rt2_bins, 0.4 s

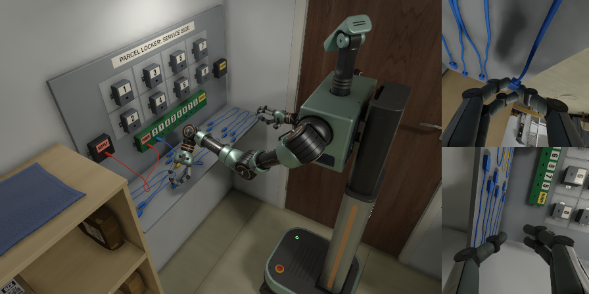R 487 -244 940, 99 8 -14, 11 27 96, 26, tips 0 -22 145, 12 21 147, -12 21 147. L 593 331 869, -8 71 -70, -90 -35 -25, 1, tips 0 10 143, 12 -15 147, -12 -1 142. Base. Camera -164 1007 1849, 46 -63 -62, -83 -56 -5

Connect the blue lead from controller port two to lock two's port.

0 128 128 128 128 128 128 201 128 128 128 128 128 128 128 128 128 112 131 156 108 125 76 255 128 128 128 128 128 128 128 128 128 128 128 128
